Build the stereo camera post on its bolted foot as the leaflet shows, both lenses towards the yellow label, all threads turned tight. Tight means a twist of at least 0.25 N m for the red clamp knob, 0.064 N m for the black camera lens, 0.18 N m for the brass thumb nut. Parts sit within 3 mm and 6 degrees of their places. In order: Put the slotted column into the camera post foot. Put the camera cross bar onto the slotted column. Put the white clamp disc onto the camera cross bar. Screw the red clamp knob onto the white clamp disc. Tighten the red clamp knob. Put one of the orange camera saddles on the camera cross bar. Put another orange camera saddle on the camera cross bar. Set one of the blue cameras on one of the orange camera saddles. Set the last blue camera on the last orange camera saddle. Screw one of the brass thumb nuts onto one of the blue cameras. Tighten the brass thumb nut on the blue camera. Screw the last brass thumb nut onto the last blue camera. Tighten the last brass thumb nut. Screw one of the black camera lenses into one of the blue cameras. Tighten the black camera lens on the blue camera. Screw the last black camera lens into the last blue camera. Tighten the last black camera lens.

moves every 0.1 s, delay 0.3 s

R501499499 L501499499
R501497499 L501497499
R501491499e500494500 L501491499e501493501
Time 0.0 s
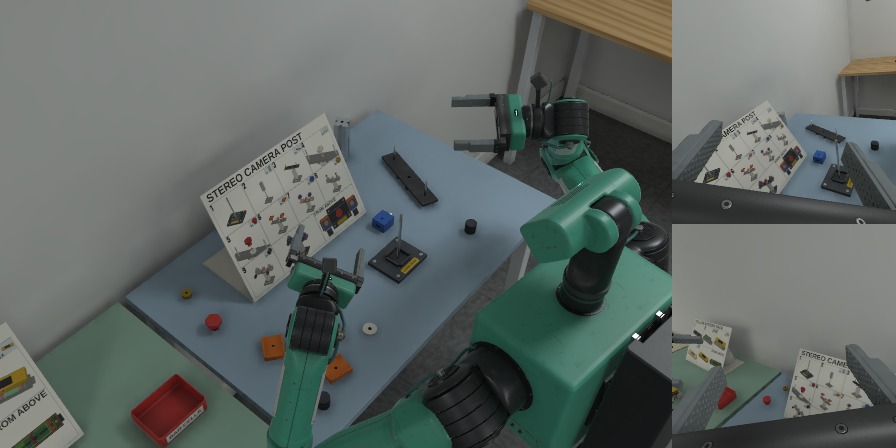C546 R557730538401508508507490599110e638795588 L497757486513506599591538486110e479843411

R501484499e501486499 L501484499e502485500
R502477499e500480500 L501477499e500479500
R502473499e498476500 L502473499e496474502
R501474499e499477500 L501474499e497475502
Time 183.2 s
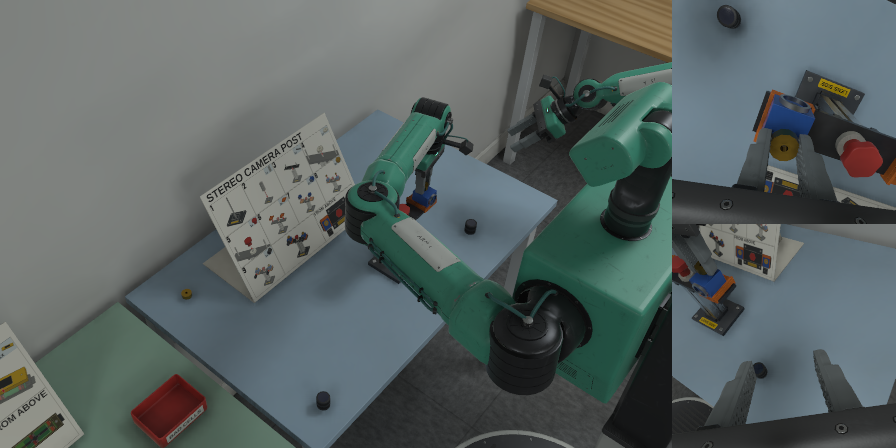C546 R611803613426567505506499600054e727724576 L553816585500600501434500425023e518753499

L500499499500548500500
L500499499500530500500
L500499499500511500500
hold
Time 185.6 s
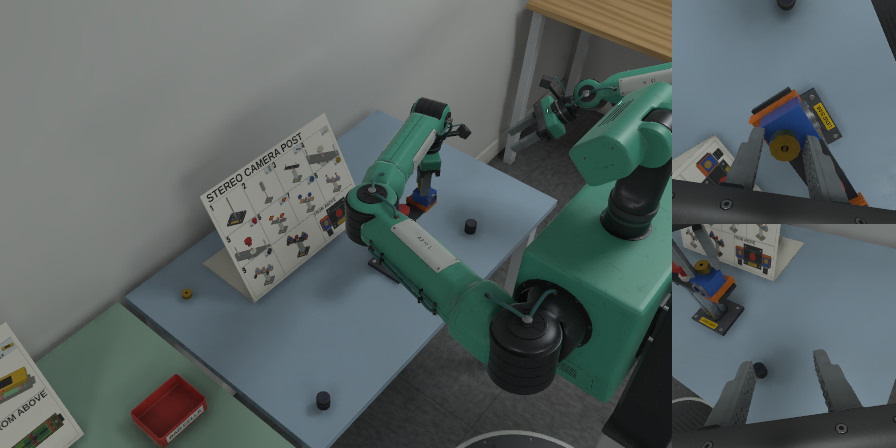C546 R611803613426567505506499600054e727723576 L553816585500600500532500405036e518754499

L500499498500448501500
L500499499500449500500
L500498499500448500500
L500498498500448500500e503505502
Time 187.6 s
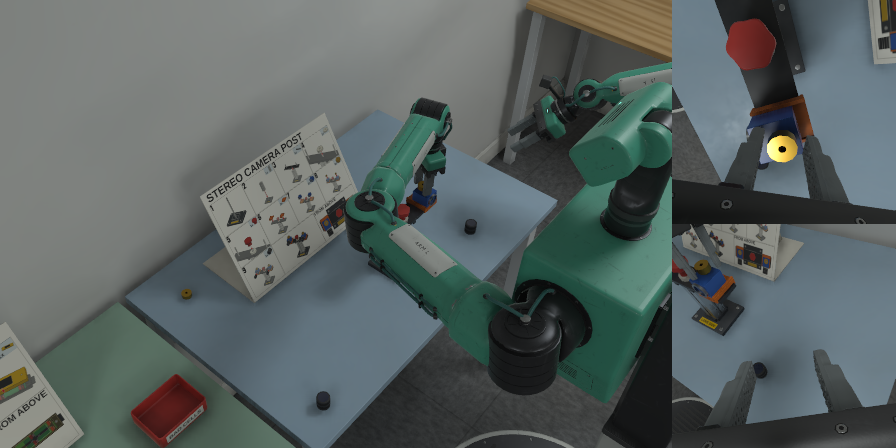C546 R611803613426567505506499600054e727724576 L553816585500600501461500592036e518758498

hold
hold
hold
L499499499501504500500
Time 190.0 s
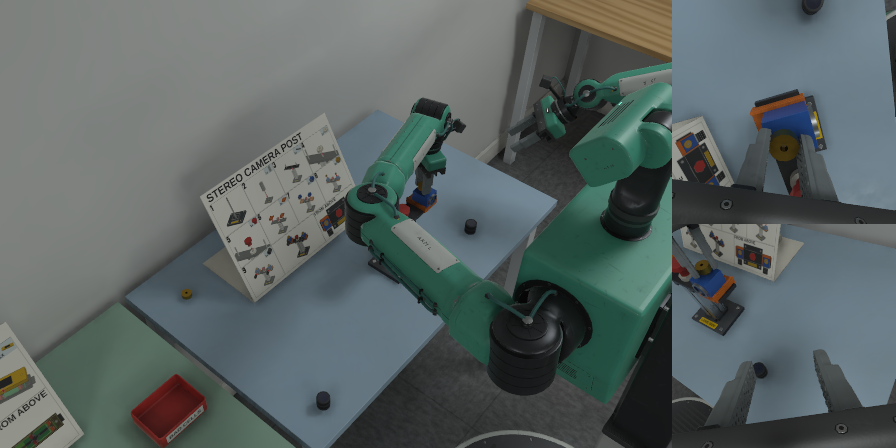C546 R611803613426567505506499600054e727724576 L553816585500600501518501402025e518754499

L500500499500553500500
L500500499500553500500
L500500499500553500500
L500500499499552500500
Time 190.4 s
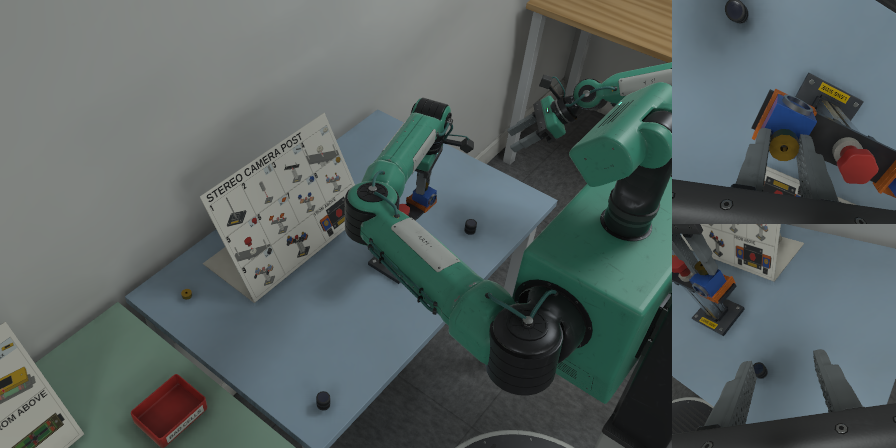C546 R611803613426567505506499600054e727724576 L553816585500600501442501418025e518753499

L500500499499553500500
L500500499500549500500
L500500499500530500500
L500500499500510500500
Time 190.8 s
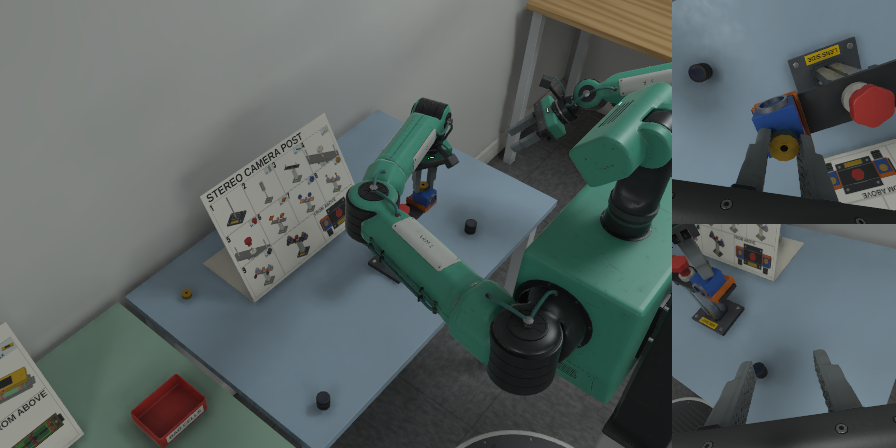C546 R611803613426567505506499600054e727724576 L553816585500600500401500486025e518753499

hold
hold
L500500499501499500511
hold
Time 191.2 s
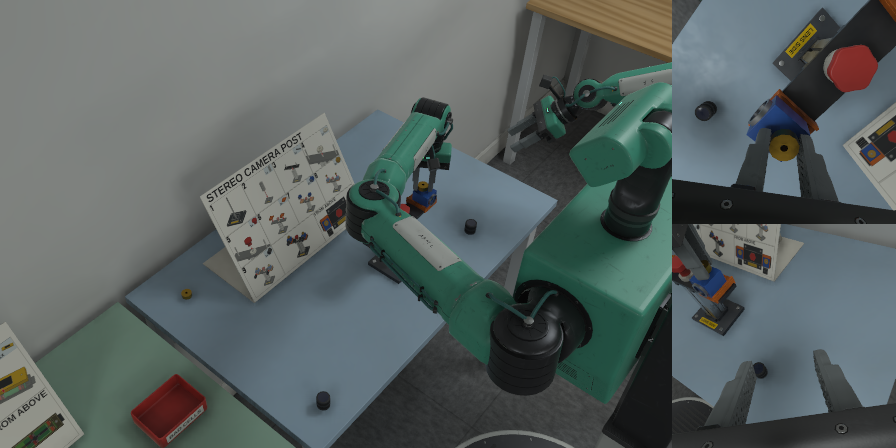C546 R611803613426567505506499600054e727724576 L553816585500600500401500513025e518752499

hold
L500498498500500500500
L500498498500497500500
L500498498500478500500
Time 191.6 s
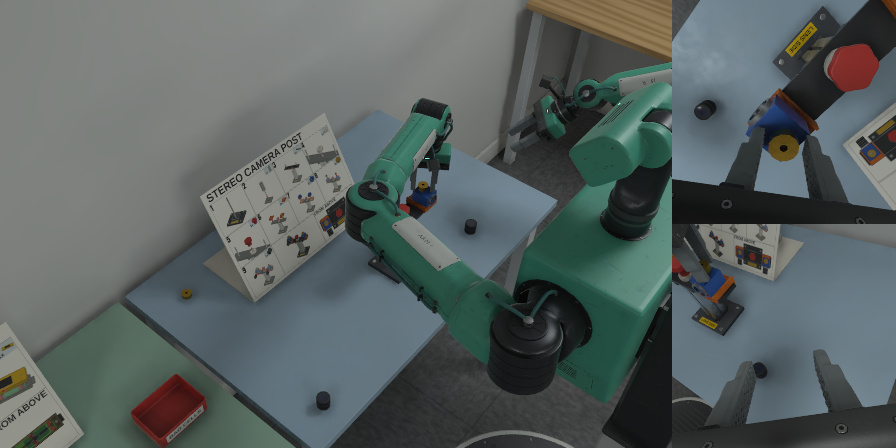C546 R610803613426567505506499600054e727724576 L553817586500600501401500512036e518753499

L500499498500458500500
L500499498500450500500e502507500
L500499498500448500500
L500499499501448500500
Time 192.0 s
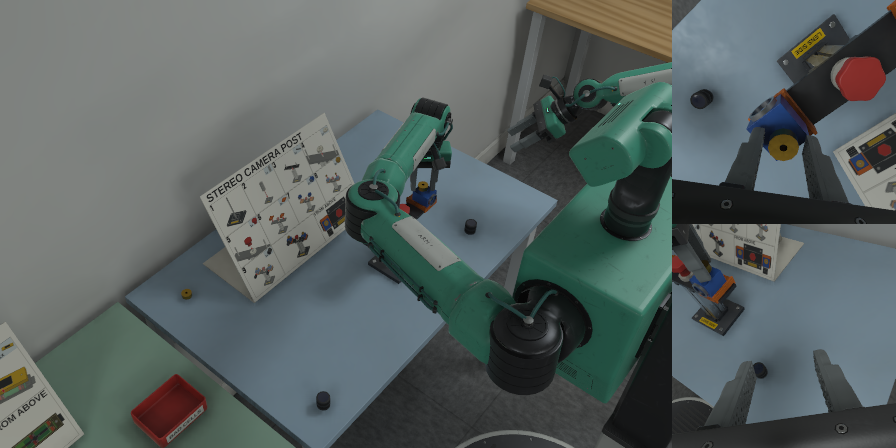C546 R611803613426567505506499600054e727724576 L553816585500600500402500480036e518752499

L501499499501449500500
L501499498500447500500
L500499498500448500500
L500499498500448500500
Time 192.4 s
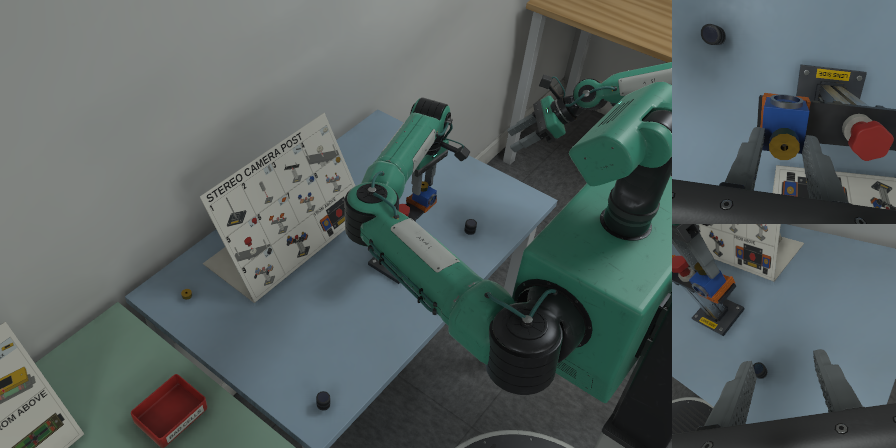C546 R611803613426567505506499600054e727724576 L553816585500600501445501416036e518754499

L500499498500448500500
L500499499501448500500
L500499499501448500500
L500499498500448500500
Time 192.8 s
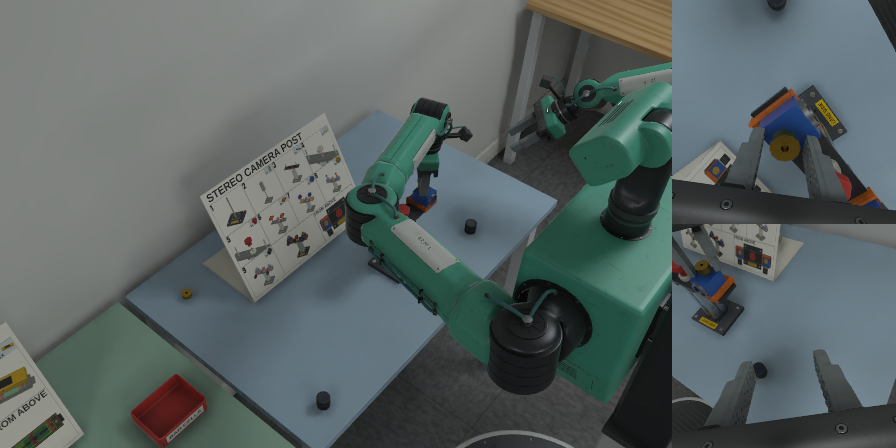C546 R611803613426567505506499600054e727724576 L553816585500600500522500402036e518755499

L500499498500448500500
L500499498500449501500
L500499498500449501500
L501499499500448500500
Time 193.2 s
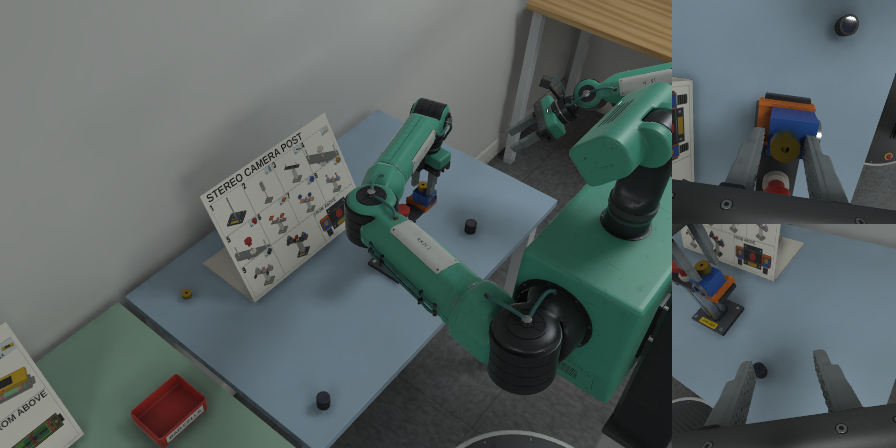C546 R611803613426567505506499600054e727724576 L553816585501600501585500448036e518755499

L501499499501448500500
L500499498501448500500
L500498498500448500500
L500498498500448500500
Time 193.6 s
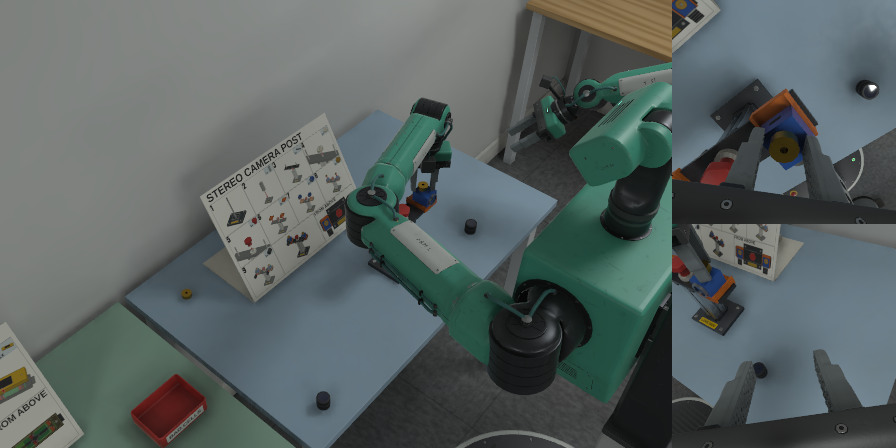C546 R611803613426567505506499600054e727724576 L553816585500600501597500524036e518756499

L500499499500448500500
L500499499500448500500e504507502
L500499498500448500500
L501500498500448500500
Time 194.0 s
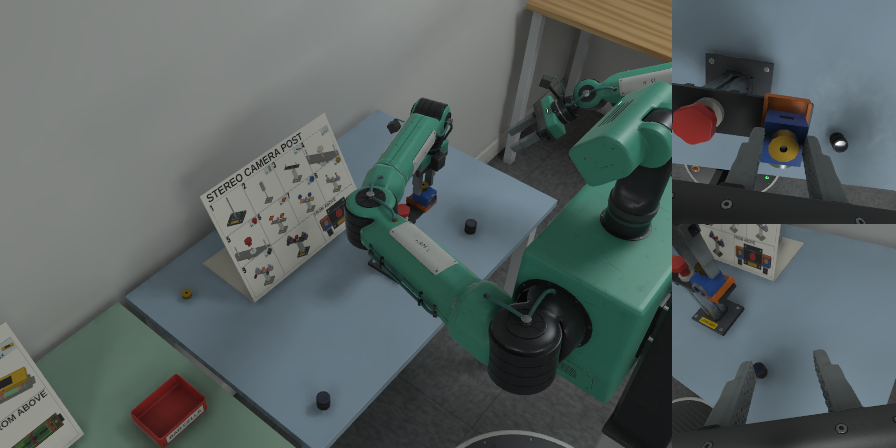C546 R611803613426567505506499600054e727724576 L553816585500600501551499586036e518757498

L500499499500451500500
L500498498500466500500
L500499498500483501500
L500499498500494500500
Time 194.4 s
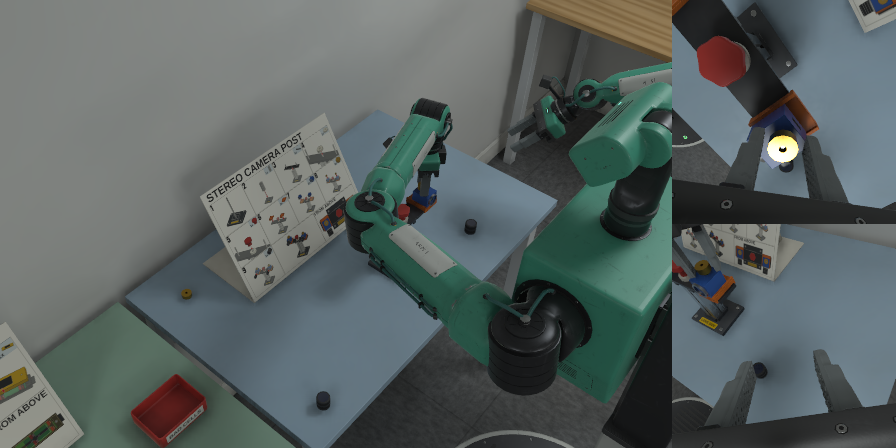C546 R611803613426567505506499600054e727724576 L553816585501600501476500597036e518759498

L500499499500498500500
hold
L501499498500500500476
hold
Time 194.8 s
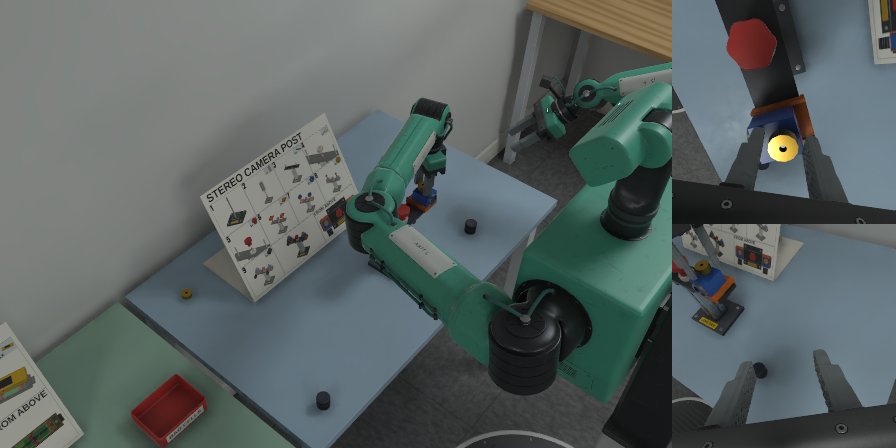C546 R611803613426567505506499600054e727724576 L553816585500600500461500592036e518759498

hold
hold
L499499499501504500500
L499499499501523500500
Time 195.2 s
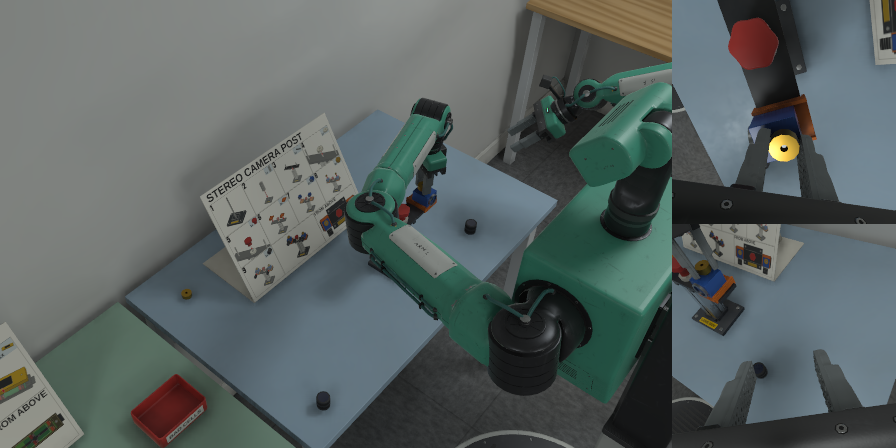C546 R611803613426567505506499600054e727724576 L553816585500600500461500592025e518759498

L499499499500544500500
L499499499500553500500
L499499499500554500500
L499499499500554500500
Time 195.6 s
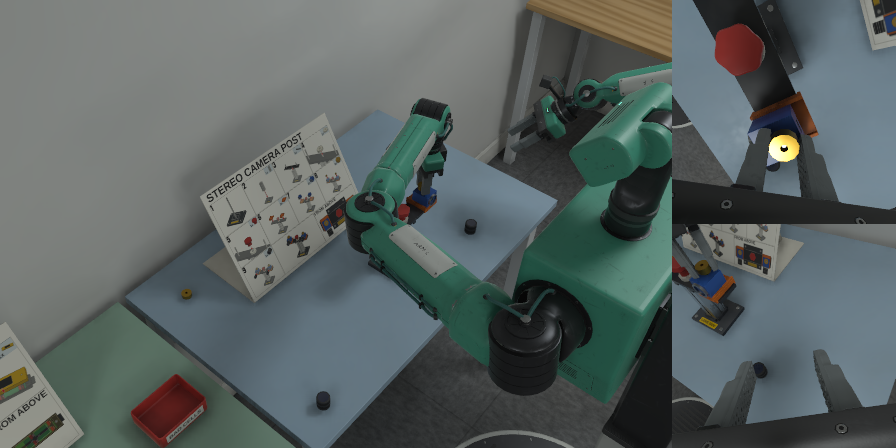C546 R611803613426567505506499600054e727724576 L553816585500600500494500600025e518758498

L499499499500555500500
L499499499501555500500
L499499500501554500500
L499499500500555500500
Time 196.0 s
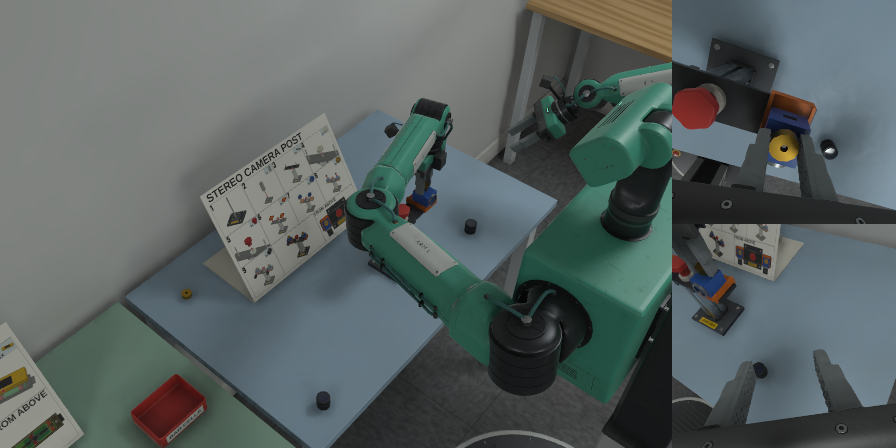C546 R611803613426567505506499600054e727724576 L553816585500600500570500572025e518757499

L500499500500555500500
L500499500501555500500
L500499500501555500500
L500499500501554500500
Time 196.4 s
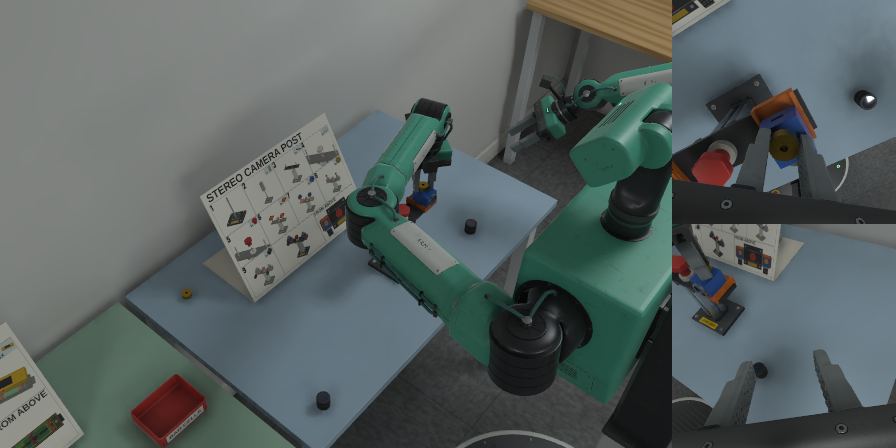C546 R611803613426567505506499600054e727724576 L553816585500600500600500498025e518756499

L500499499500555500500
L500499499500554500500
L500499499500554499500
L500499499500555499500
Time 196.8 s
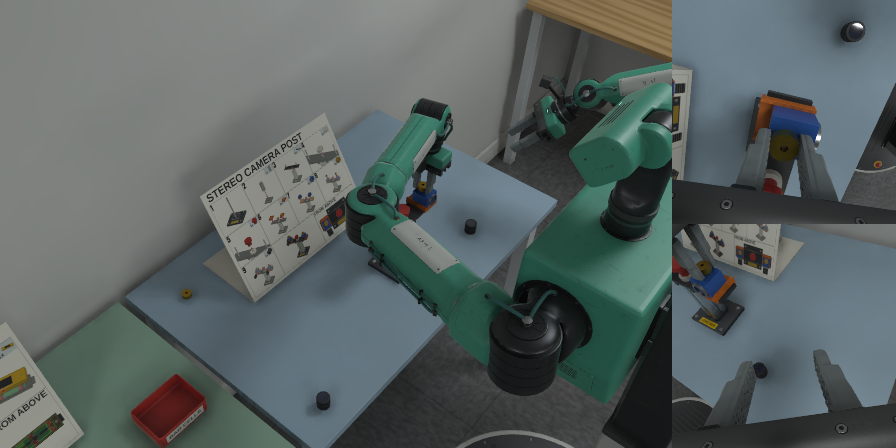C546 R611803613426567505506499600054e727724576 L553816585500600500566500424025e518754499

L500499499500554500500
L500499499500554500500
L500499499500553500500
L500499499500547500500
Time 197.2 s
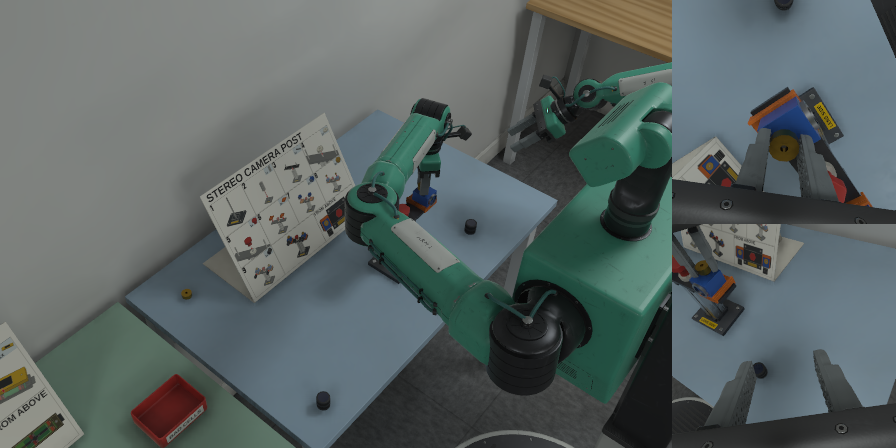C546 R611803613426567505506499600054e727724576 L553816585500600500489500401025e518754499

L500499499500540500500
L500499499500535500500
L500499499500531500500
L500499498500519500500
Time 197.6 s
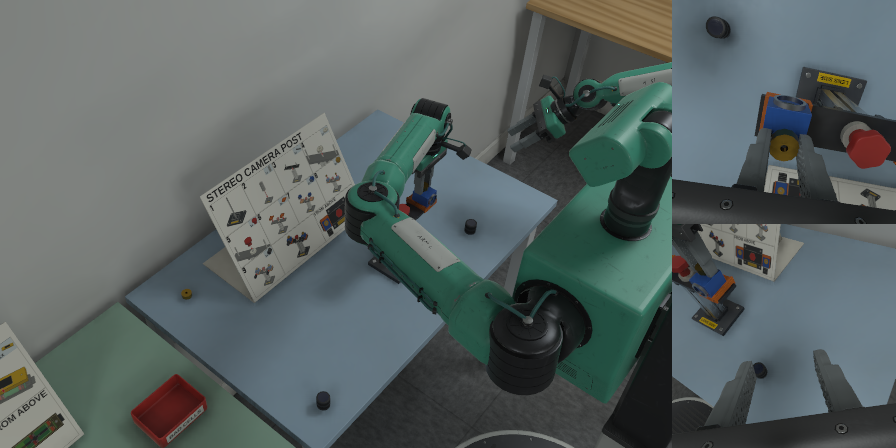C546 R611803613426567505506499600054e727724576 L553816585500600501426500432023e518753499

L500499498500507500500
hold
hold
hold
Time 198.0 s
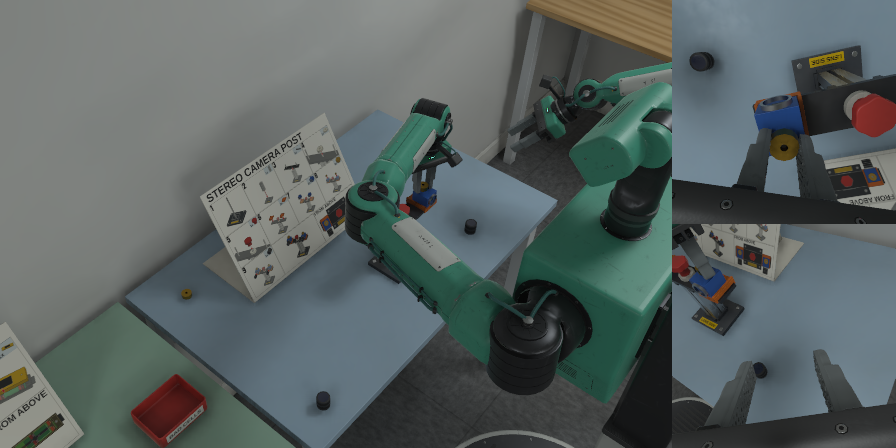C546 R611803613426567505506499600054e727724576 L553816586500600501410500456024e518753499

L500499498500501500516
L500499499
hold
L500498499
L500493498
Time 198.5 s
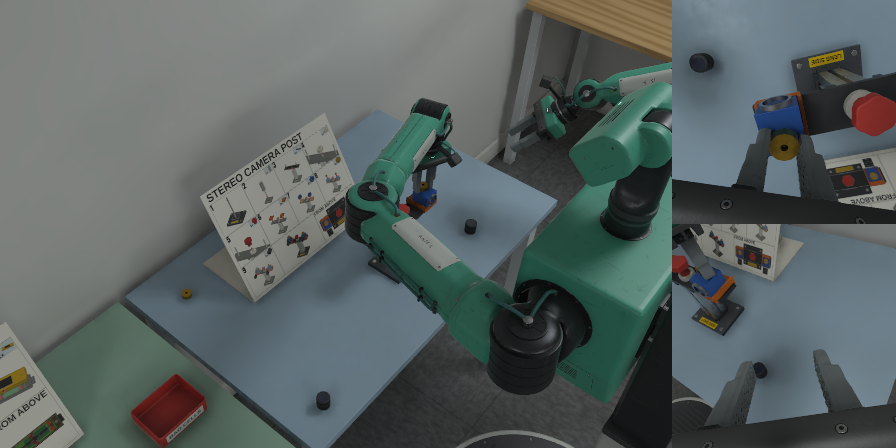C546 R611803613426567505506499600054e727724576 L553816586500600501410500456040e518753499

L500488497
L497483493501496500500
L493480487503491500500
L486484476505484500500e472497479
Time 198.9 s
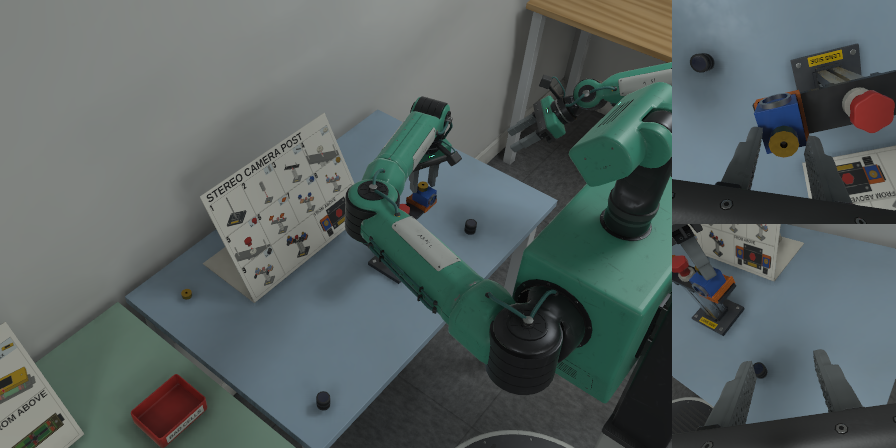C546 R611803613426567505506499600054e727724576 L552814585500600501410500457039e517752499

L480489466506478500500e463500469
L476494461507475499500e461499463
L475496459508473499500
L475496458509472498500
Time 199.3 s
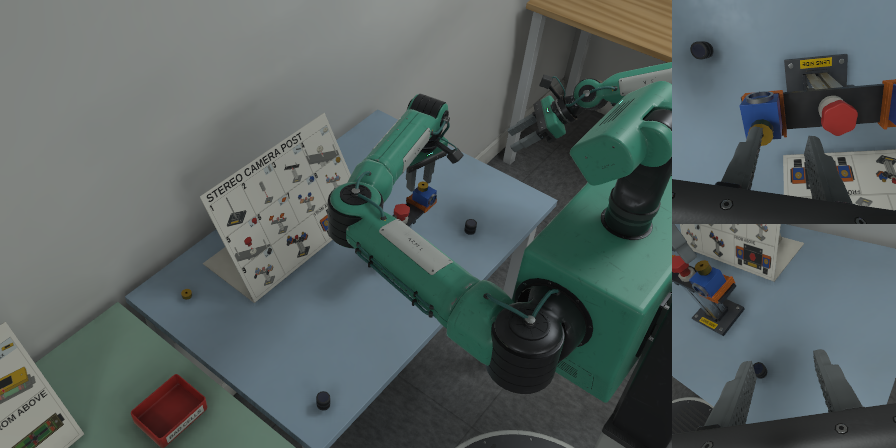C546 R611803613426567505506499600054e727724576 L547807576499600507422504437039e505749489

L475498457508472497500
L474497457508472496500
L475497458509474495500
L475497458509474494500
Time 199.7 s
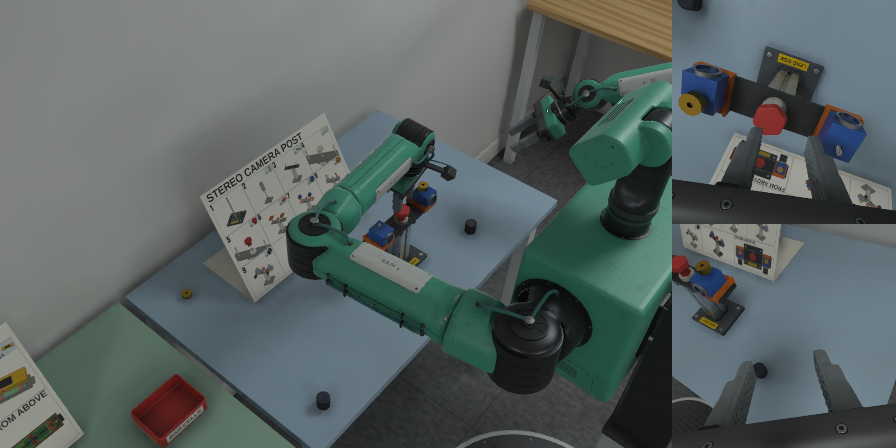C546 R611803613426567505506499600054e727723576 L535806558496598520455516412039e488749468

L475497458509473494500
L475498458509474493500
L475498458509474492500
L475498458509474491500
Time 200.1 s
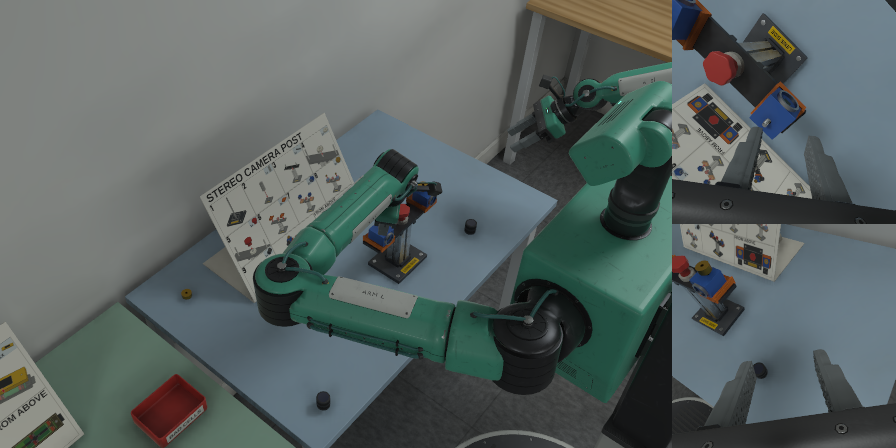C546 R610803613426567505506499600054e727723576 L524805540494595532496532405039e477752444

L475497458510475491500
L475497458510475490500
L475498458510476489500
L475498458510476488500
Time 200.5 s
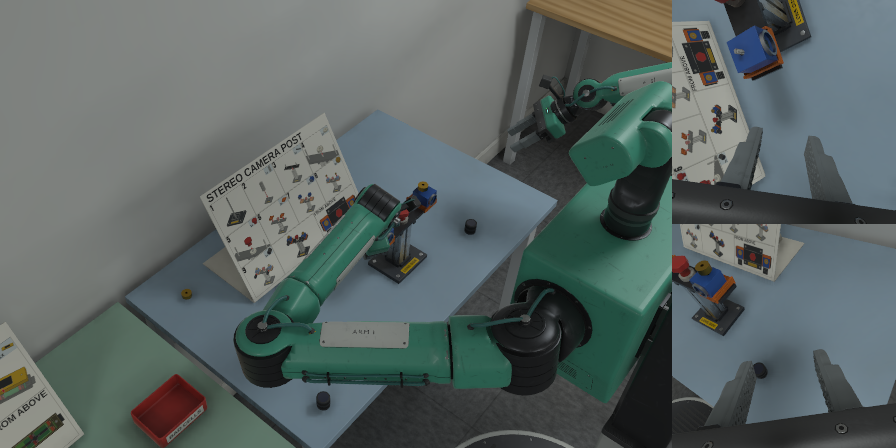C546 R610803613426567505506499600054e727724576 L512804522492590543536543417039e474757416

L475498457510476488500
L475498458511477487500
L475498458511478486500
L474498457511478486500
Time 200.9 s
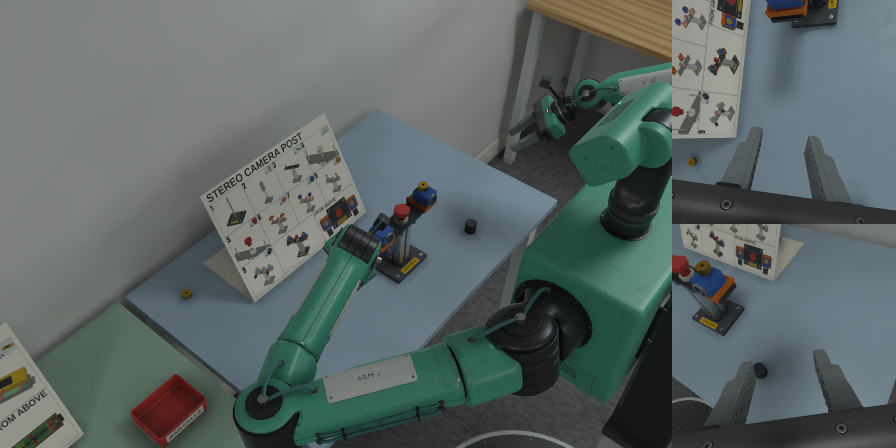C546 R610803613426567505506499600054e727724577 L501803504489584553571544444039e478759386

L475497458511478485500
L475498458511479484500
L475498458511480484500
L476498460511481484500
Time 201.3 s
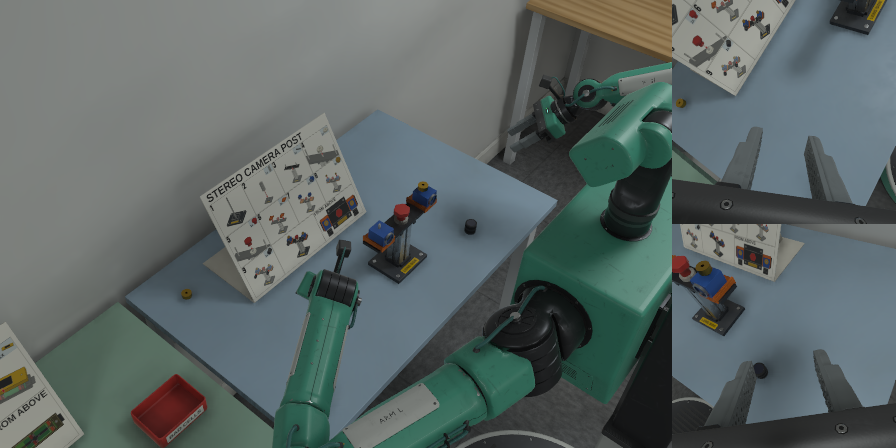C546 R610803613426567505506499600054e727724577 L489802485488577563592532479039e492754358

L478498463510482485500e532481469
L484498472508487488500e523489479
L490498482505492492500
L494499491502496497500
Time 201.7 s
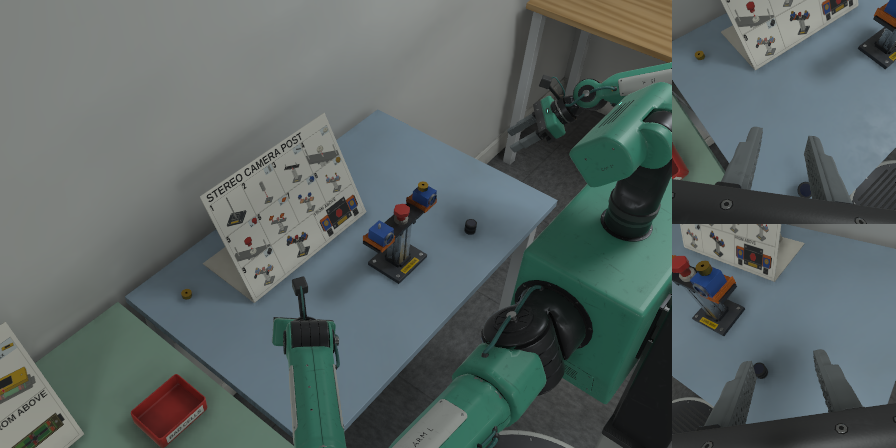C546 R610803613426567505506499600054e727724577 L479802467486569571599509511039e507744340

hold
L501500499500500500500
hold
L501499499
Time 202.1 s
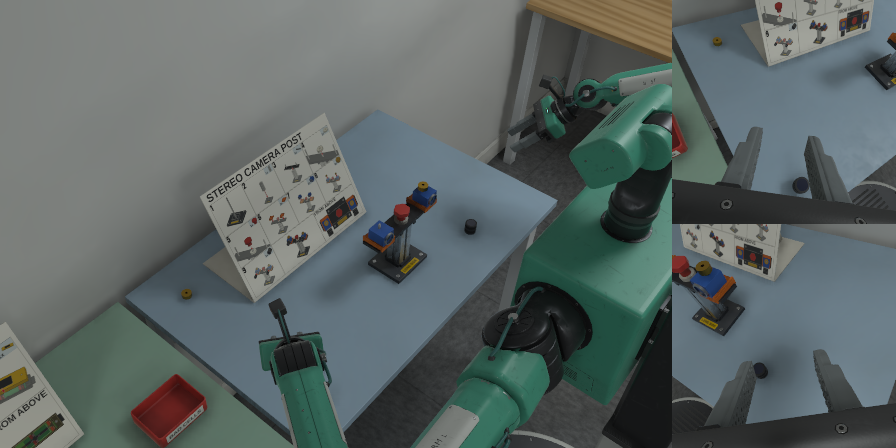C546 R610803613426567505506499600054e727724577 L475801463485566573598501519039e511742337

hold
L502498501501501500500
L504495506502502500500
L506491512505503501500
L509487517508505501500
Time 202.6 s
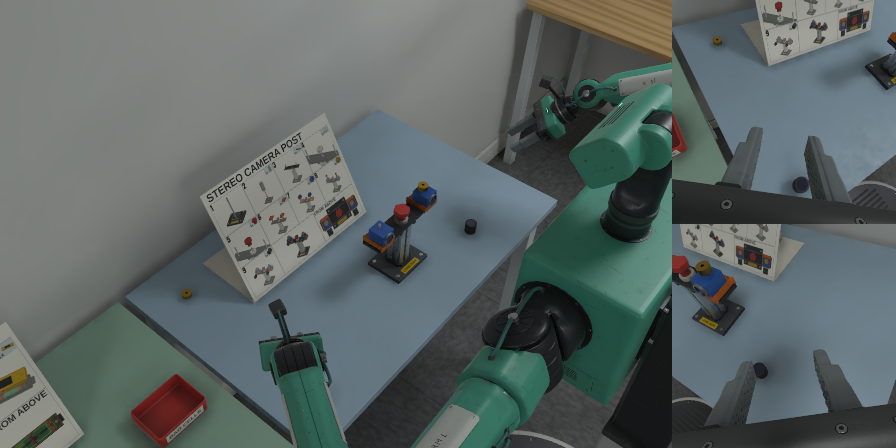C546 R610803613426567505506499600054e727724576 L476801463485566573598501519039e511742337

L512482522510507501500
L514477527512507501500
L515472530515507501500
L514468532518506502500
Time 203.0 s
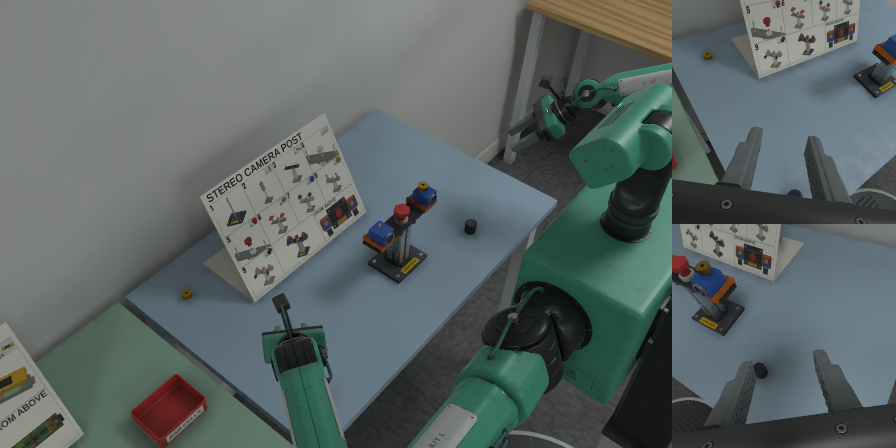C546 R610803613426567505506499600054e727724576 L479797469489560580599501513039e509743339

L512464532520504503500
L510461531521502503500
Re500501502 L505459527522499502500e488515513
L499458523521495502500e489519513
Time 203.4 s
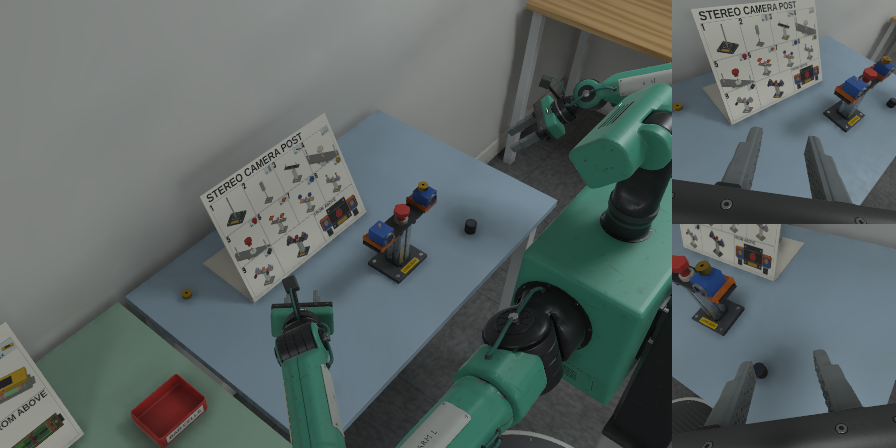C546 R610803613426567505506499600054e727724576 L485784483497539592600501503039e504747343

L493455522524490502500e489527515
L484460516521486501500e491531513
L478470507516483499500e495531510
L472482498510480497500e498529510
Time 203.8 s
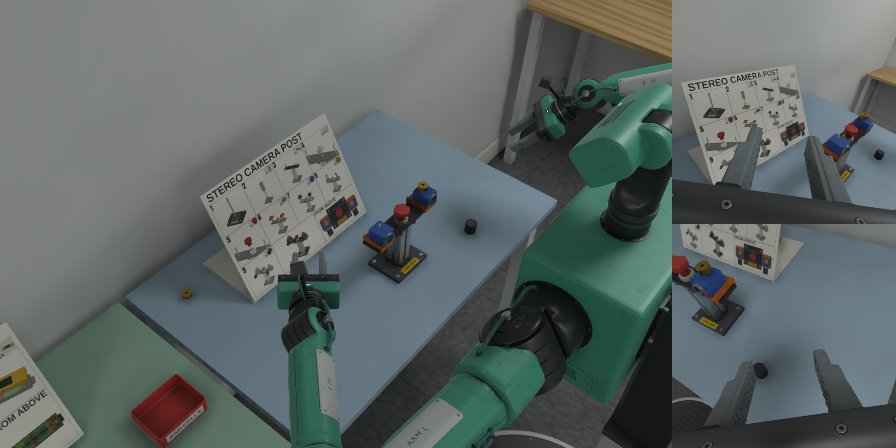C546 R610803613426567505506499600054e727724576 L486768494493510599600504507039e499753348

L469494491505479496500e502531507
L469506486500478494500e505534504
L470517481495479492500e508532504
L474526477490481491500e511532502
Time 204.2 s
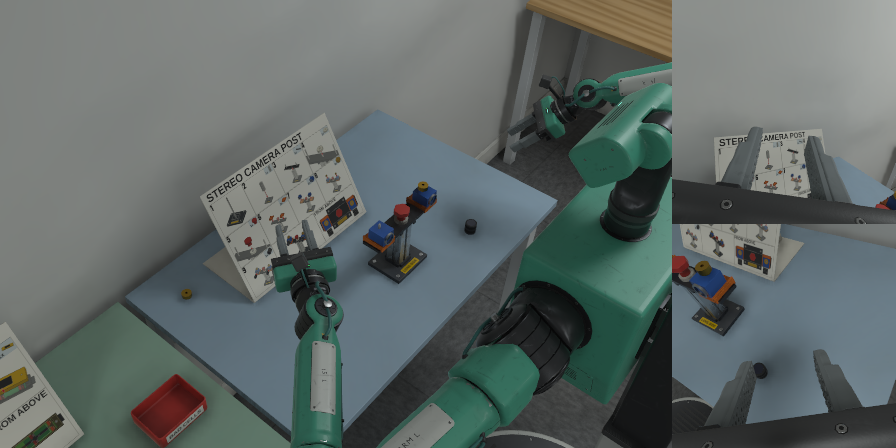C546 R610803613426567505506499600054e727724576 L475757496466491594594498534039e499766352

L480534474487483489500e513530500
L487540472484486488500e514527499
L493542471482490488500e516525498
L500541471482494487500e517523497
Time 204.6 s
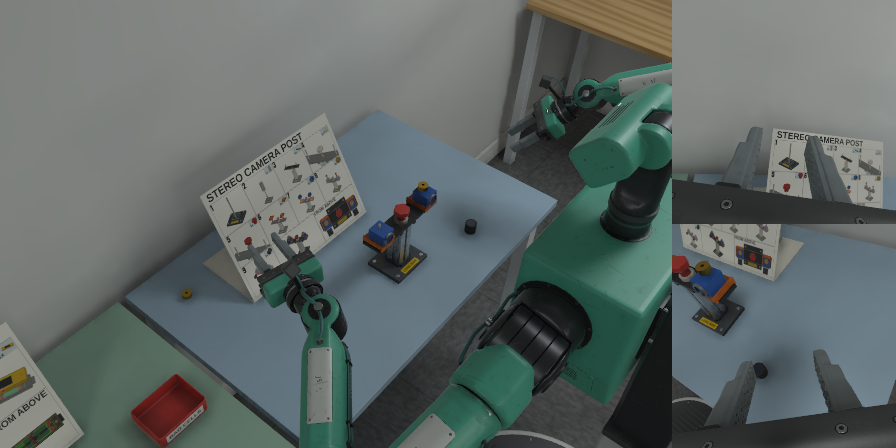C546 R610803613426567505506499600054e727724576 L462766487440506579579492561039e503779352

L506539472483497487500e517521496
L510536473484499488500e517518496
L512531476486501489500e515514496
L513526479488502491500e513511496
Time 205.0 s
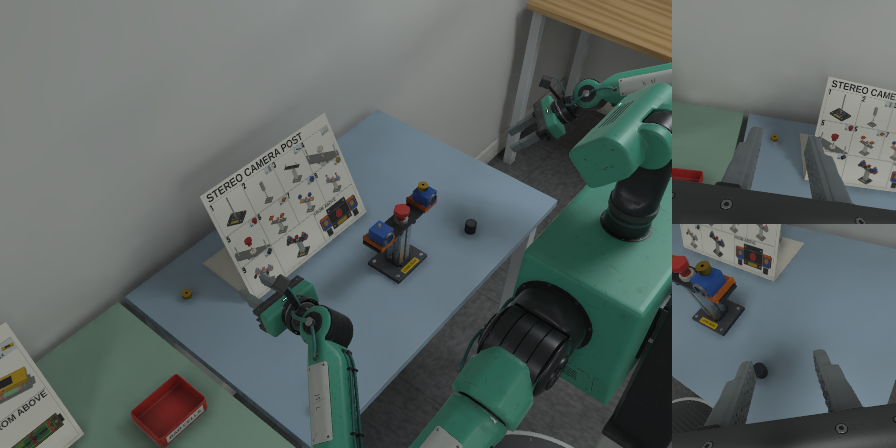C546 R610803613426567505506499600054e727724576 L460785475434537565569495572039e511789350

L513521482490503492500e511508497
L511515486492503493500e508505497
L508510490494502495500e505504499
L505505493e503502499
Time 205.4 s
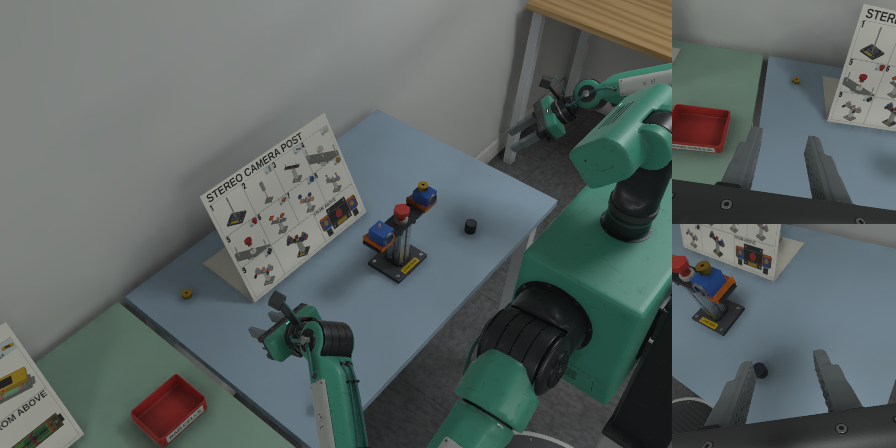C546 R610803613426567505506499600054e727724576 L465799465443560557570499571039e518794347

Le501500499
hold
hold
hold
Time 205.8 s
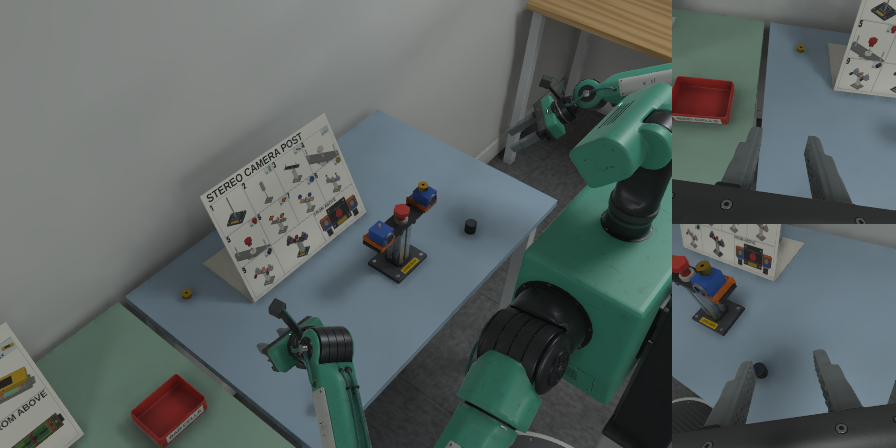C546 R610803613426567505506499600054e727724577 L468803461448567554572500569039e520795346

L497501506500500500504
L492502514500499500500
L485505525500497500500e478513529
L480509534500496500500e477524542
L477512538500496501500e481528548
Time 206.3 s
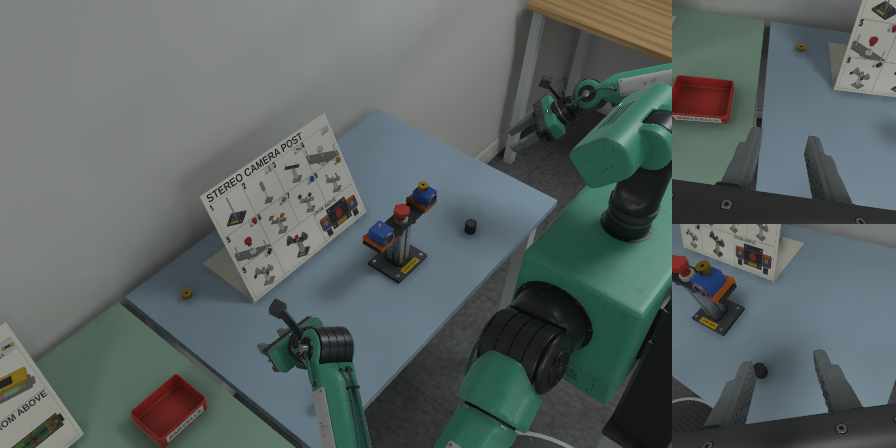C546 R611803613426567505506499600054e727724576 L467803463448567553572500570044e516795349

L476514539501496501500e486528549
L475516539501496500500e489526550
L475518538501496500500e492522548
L474520537501496501500e494519546
